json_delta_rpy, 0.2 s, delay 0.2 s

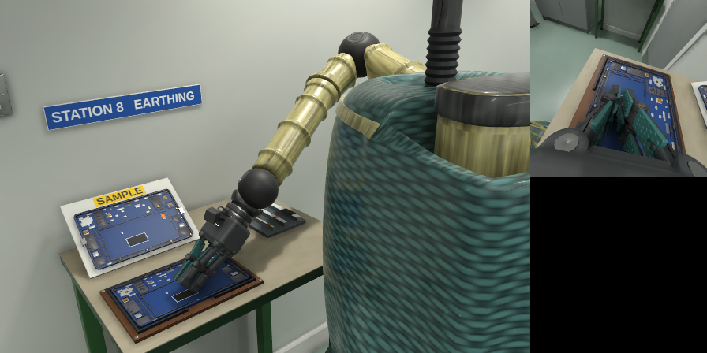R 292 361 841, -24 74 -63, 95 31 0, 7. Camera -479 442 1337, 89 -29 -35, -32 -95 -4

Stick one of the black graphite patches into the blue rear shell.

{"arm": {"position": {"x": 3.5, "y": -4.1, "z": 9.1}, "grip": 0.42}}
